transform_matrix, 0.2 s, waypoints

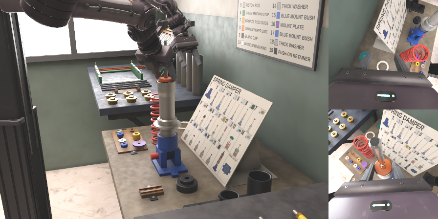R 430 -41 330, 31 53 -79, 86 -50 0, 50. L 545 315 301, 30 -51 -81, -86 -50 0, 66. Base. Camera 424 -1138 575, 0 95 -31, 100 -1 -3
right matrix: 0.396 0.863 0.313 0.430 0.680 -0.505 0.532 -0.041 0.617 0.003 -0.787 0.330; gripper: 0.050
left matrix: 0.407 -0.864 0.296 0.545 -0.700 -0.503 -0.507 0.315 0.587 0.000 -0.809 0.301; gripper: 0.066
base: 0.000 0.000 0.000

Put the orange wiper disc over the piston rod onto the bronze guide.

right matrix: 0.400 0.863 0.308 0.430 0.680 -0.504 0.533 -0.041 0.615 -0.004 -0.788 0.331; gripper: 0.066
